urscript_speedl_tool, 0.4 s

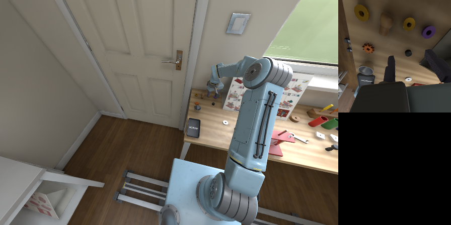R 291 583 594, 0 100 0, 95 0 30, 60. Base. Camera 659, 0 80 60, 100 0 0

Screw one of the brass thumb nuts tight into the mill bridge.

speedl(in_tool([0.093, 0.047, 0.058, 0.00, 0.00, -0.58]), a=5)
rq_move(46)
set_base([0.000, 0.000, 0.000])
